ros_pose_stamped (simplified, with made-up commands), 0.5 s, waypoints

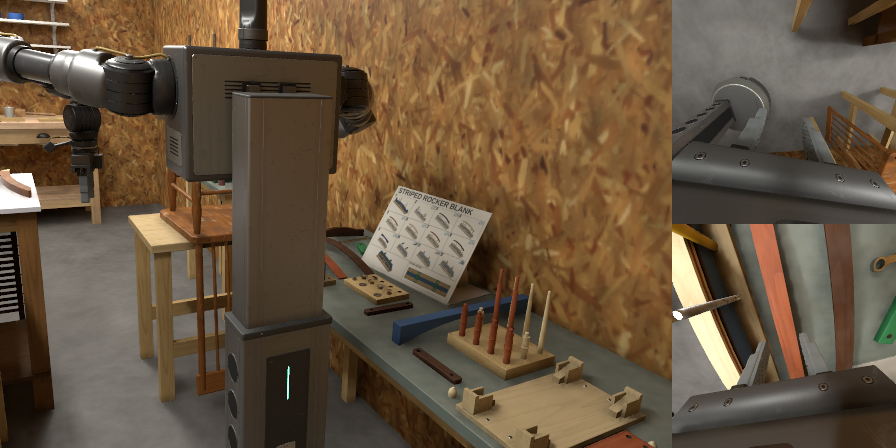R 557 -411 102, 0 0 -100, 0 -100 0, 43. L 452 311 289, 0 0 -100, 95 -32 0, 48. Base. Camera -1185 491 667, 83 -49 -27, -49 -87 5
right_pose: {position: {x: 0.5568, y: -0.4107, z: 0.1019}, orientation: {x: 1.000, y: -0.002, z: 0.002, w: 0.002}}
right_gripper: {position: 0.0429}
left_pose: {position: {x: 0.4523, y: 0.3113, z: 0.2894}, orientation: {x: 0.813, y: 0.582, z: -0.001, w: 0.000}}
left_gripper: {position: 0.0480}
base: {forward: 0.0000, left: 0.0000, turn_left: 0.000}

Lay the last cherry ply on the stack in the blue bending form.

right_pose: {position: {x: 0.5227, y: -0.4136, z: 0.0512}, orientation: {x: 1.000, y: -0.001, z: 0.001, w: 0.001}}
left_pose: {position: {x: 0.4525, y: 0.3107, z: 0.2897}, orientation: {x: 0.813, y: 0.582, z: 0.000, w: 0.000}}
base: {forward: -0.0001, left: 0.0000, turn_left: 0.000}
